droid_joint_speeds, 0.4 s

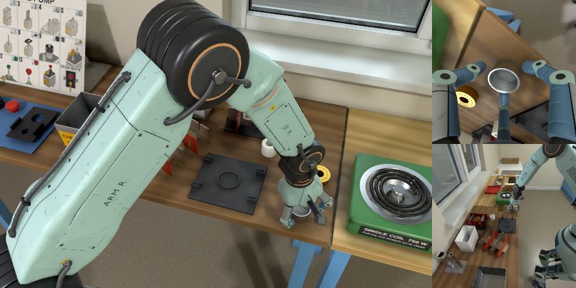R joints 14 35 108 7 18 -142, 494 -132 848, 20 -5 -98, -50 85 -14, 63, tips 0 -39 147, 34 20 147, -34 20 147. Torso joints 277. Base. Camera -11 -336 1624, 50 47 -73, 67 -74 -2

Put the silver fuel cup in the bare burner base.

[0.00, 0.00, 0.00, 0.00, 0.00, 0.00, 0.64, 0.000, 0.017, 0.000, -0.013, -0.008, 0.000, 0.013, -0.008, 0.000, 0.000, 0.000, 0.000, 0.000]
